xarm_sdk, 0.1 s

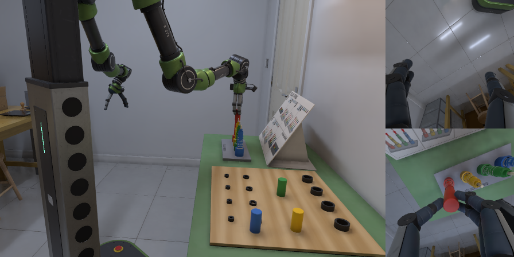R 641 -223 172, -3 -2 -100, -91 -42 4, 16, tips 0 -17 144, 12 17 146, -12 16 146. L 442 594 98, 0 0 -100, -100 0 0, 126, tips 0 75 145, 12 -74 147, -12 -74 147. Base. Camera -451 -983 433, 69 68 -26, 70 -71 2
right.set_servo_cartesian([641.2, -222.9, 171.9, 178.0, -0.5, -65.3])
right.set_gripper_position(109)
right.move_thumb(0.0, -17.0, 144.1)
right.move_index(11.5, 16.7, 146.3)
right.move_middle(-11.5, 15.8, 145.9)
left.set_servo_cartesian([442.2, 593.6, 97.8, 179.9, -0.1, -90.0])
left.set_gripper_position(850)
left.move_thumb(0.0, 75.2, 145.4)
left.move_index(11.5, -74.1, 146.5)
left.move_middle(-11.5, -74.1, 146.5)
base.move(0.0, 0.0, 0.0)

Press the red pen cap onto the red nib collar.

right.set_servo_cartesian([641.2, -222.7, 155.3, 178.0, -0.6, -65.3])
right.set_gripper_position(9)
right.move_thumb(0.0, 2.1, 136.1)
right.move_index(11.5, -1.7, 138.4)
right.move_middle(-11.5, -0.4, 139.0)
left.set_servo_cartesian([442.1, 593.6, 97.9, 179.9, 0.0, -90.0])
base.move(0.0, 0.1, 0.0)
